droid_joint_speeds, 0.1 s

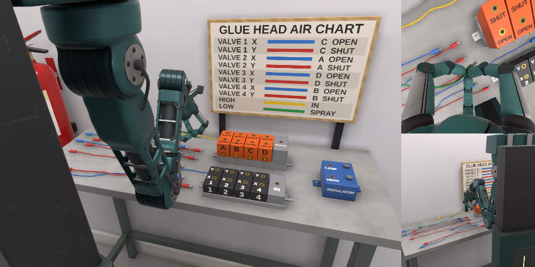R joints -16 10 142 14 -106 150, 424 95 102, 27 -11 -96, -64 -76 -9, 9, tips 0 -15 136, 8 5 133, -12 7 136. Torso joints 645. Base. Camera -194 -362 534, 72 50 -48, 54 -84 -5

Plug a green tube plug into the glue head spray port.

[1.08, 0.29, -0.23, 0.88, 0.06, 0.31, 1.00, 0.000, 0.000, 0.000, 0.000, 0.000, 0.000, -0.010, 0.005, 0.010, 0.000, 0.000, 0.000, 0.00]
